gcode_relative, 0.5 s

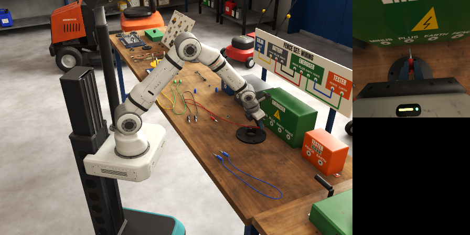R 623 304 902, 34 25 -91, 60 -80 0, 12. Base. Camera 608 -1095 1801, -24 82 -53, 96 26 -5

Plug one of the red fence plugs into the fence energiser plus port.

G91 G1 X16.8 Y13.4 Z1.5 A0.4 B0.1 C0.5 S0.3
